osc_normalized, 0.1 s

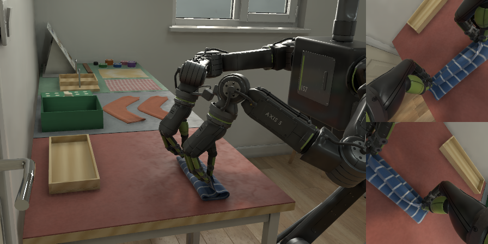R 532 26 40, -34 -6 -94, 93 15 -35, 0, tips 15 39 126, 22 51 126, 4 50 127, -12 47 122, -28 49 109. L 535 216 59, -26 4 -96, -95 18 27, 0, tips 15 -39 125, 21 -51 126, 5 -48 126, -12 -47 122, -28 -49 109. Base. Camera 874 1030 476, -31 -90 -31, -95 31 4

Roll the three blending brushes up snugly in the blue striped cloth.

[0.000, 0.000, 0.000, 0.000, 0.000, 0.000, 1.00, 0.000, 0.000, 0.000, 0.000, 0.000, 0.000, 0.000, 0.000, 0.000, 0.000, 0.000, 0.000, 0.000, 0.000, 0.000, 0.025, 0.001, -0.040, 0.008, 0.041, -0.001, 1.00, 0.000, 0.000, 0.000, 0.000, 0.000, 0.000, 0.000, 0.000, 0.000, 0.000, 0.000, 0.000, 0.000, 0.000, 0.000, 0.000, 0.000, 0.000]
